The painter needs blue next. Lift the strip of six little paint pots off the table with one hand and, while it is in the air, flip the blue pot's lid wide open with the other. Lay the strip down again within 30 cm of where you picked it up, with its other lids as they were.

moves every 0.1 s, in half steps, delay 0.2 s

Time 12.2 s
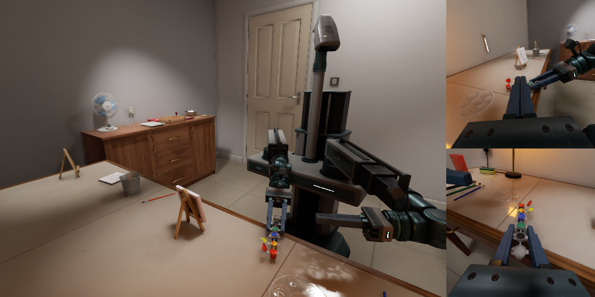C517 R534602379473539412404500529028e556578460 L556581366404507527527500596000e619578375

R500442502e500456502 L500444502e500456502
R500448502e500456502 L500448502e500456500
R500450502e500456500 L500450502e500456502
R500456502e498456498 L500458504e500456502
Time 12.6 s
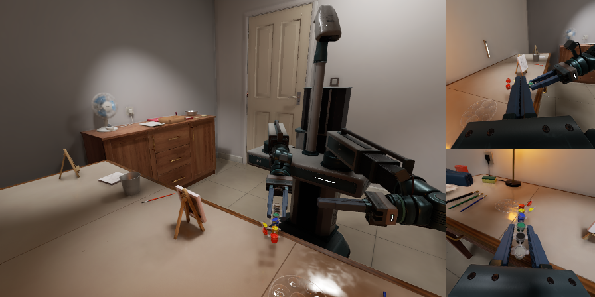C517 R534590379473537411404500529028e556568460 L556570366404505527527500596000e619568374

R500470502e498468498 L500472502e500468502
hold
L498498502
hold
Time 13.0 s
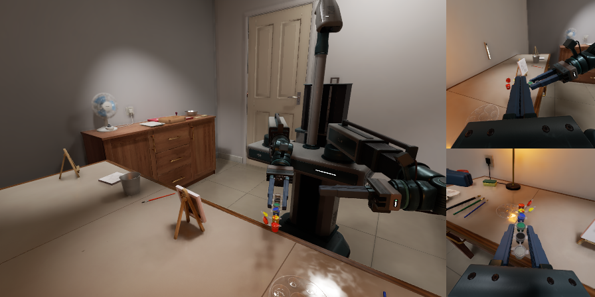C517 R534583379473539412404500529028e556559460 L556563366404507527527500596000e619559375

hold
hold
R494496499 L488506497500502496500
R487496493500502500500 L473518491497504490500
R481498488500506500500 L456532484494506484500
